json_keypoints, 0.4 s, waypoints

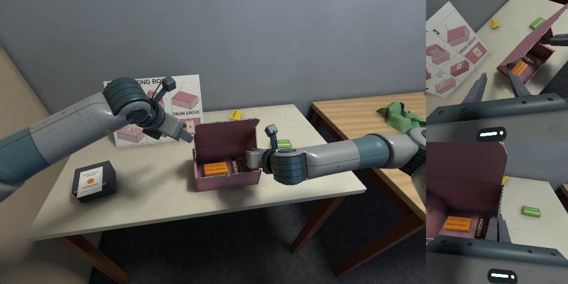R 671 -108 127, 80 -2 -60, -3 -100 -2, 2. L 686 147 231, 53 -30 -80, -62 -77 -13, 60. Base. Camera 206 107 624, 73 -10 -68, -15 -99 -1
{"right": {"points": [575.2, -105.7, 199.6, 671.3, -96.5, 127.5, 670.7, -118.5, 127.1]}, "left": {"points": [622.8, 182.9, 326.1, 661.4, 116.6, 225.6, 711.0, 178.3, 235.6]}, "base": [0.0, 0.0, 0.000]}

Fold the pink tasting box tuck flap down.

{"right": {"points": [575.8, -105.7, 199.0, 671.7, -97.4, 126.7, 671.1, -117.6, 126.4]}, "left": {"points": [697.3, 159.5, 386.5, 689.3, 101.0, 274.7, 762.8, 131.4, 282.0]}, "base": [0.1, 0.0, 0.001]}
